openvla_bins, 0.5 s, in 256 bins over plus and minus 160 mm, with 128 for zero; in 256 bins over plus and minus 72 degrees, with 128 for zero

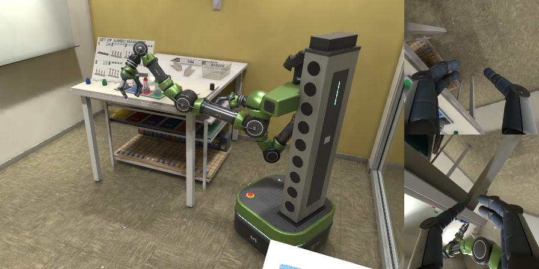R 83 -155 1912, -90 38 23, 28 88 -38, 24, tips 0 -21 145, 12 20 147, -12 20 147. L -370 -209 1670, -2 89 45, -80 26 -54, 44, tips 0 31 145, 12 -30 146, -12 -30 146. Base. Camera 1437, 2 -89 -45

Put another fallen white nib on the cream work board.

136 199 194 121 139 126 48 128 128 128 128 128 128 128 128 128 128 128 128 128 128 128 88 128 128 128 128 128 128 128 128 128 128 128 128
